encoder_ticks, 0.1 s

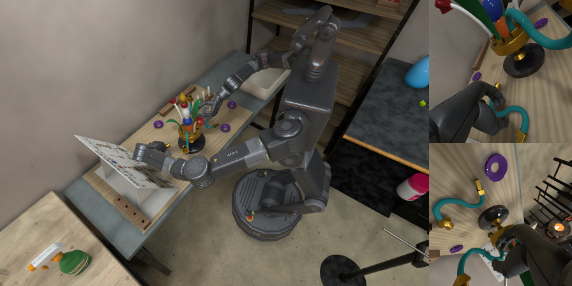R joints 57 36 -75 119 35 -46 -84, 469 16 1014, 92 35 -20, -39 66 -64, 26, tips 14 26 125, 24 67 126, 7 67 125, -10 40 66, -22 39 59. L joints 71 39 -83 50 120 -63 -77, 568 273 893, 0 -1 -100, -26 96 -1, 27, tips 15 -26 124, 23 -68 126, 6 -69 125, -10 -40 66, -21 -39 59. Torso joints 371. Base. Camera 37 752 1876, 26 -54 -80, -92 -38 -4
2694,2459,1189,3397,2450,1525,1091,26,14,26,125,24,67,126,7,67,125,-10,40,66,-22,39,59,2851,2495,1101,2621,3409,1333,1168,27,15,-26,124,23,-68,126,6,-69,125,-10,-40,66,-21,-39,59,371,0,0,2048

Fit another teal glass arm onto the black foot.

2694,2459,1189,3397,2450,1525,1091,26,15,26,125,24,67,126,7,67,125,-10,40,66,-21,39,59,2835,2484,1107,2603,3406,1342,1151,28,15,-26,125,23,-68,126,6,-69,125,-10,-40,66,-21,-39,59,371,0,0,2048
